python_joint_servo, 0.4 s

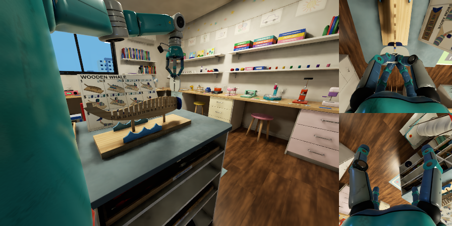R joints 123 68 -89 110 -54 91 156, 371 -196 1179, 0 0 -100, 0 100 0, 126, tips 0 -73 123, 72 0 123, 0 72 123, -72 0 123. L joints 86 73 -68 55 -86 102 140, 530 530 1100, 1 1 -100, -74 67 0, 5, tips 0 9 123, 9 0 122, 0 -10 123, -10 0 122. Torso joints 449. Base. Head 52 17. Camera 135 73 1088, 59 75 -30, 78 -62 0
right.servo_j([2.145, 1.179, -1.549, 1.928, -0.942, 1.580, 2.721])
right.gripper.move(0.126)
right.move_thumb(0.000, -0.073, 0.123)
right.move_index(0.072, 0.000, 0.123)
right.move_middle(0.000, 0.072, 0.123)
right.move_ring(-0.072, 0.000, 0.123)
left.servo_j([1.497, 1.267, -1.179, 0.961, -1.497, 1.788, 2.437])
left.gripper.move(0.005)
left.move_thumb(0.000, 0.009, 0.123)
left.move_index(0.009, 0.000, 0.122)
left.move_middle(0.000, -0.010, 0.123)
left.move_ring(-0.010, 0.000, 0.122)
torso.move(0.449)
base.move(0.000, 0.000, 0.000)
head.move(0.901, 0.302)

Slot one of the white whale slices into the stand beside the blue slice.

left.servo_j([1.421, 1.285, -1.178, 1.031, -1.487, 1.714, 2.471])
left.gripper.move(0.000)
left.move_thumb(-0.001, -0.007, 0.113)
left.move_index(-0.013, 0.000, 0.107)
left.move_middle(-0.002, 0.014, 0.107)
left.move_ring(0.014, 0.000, 0.104)
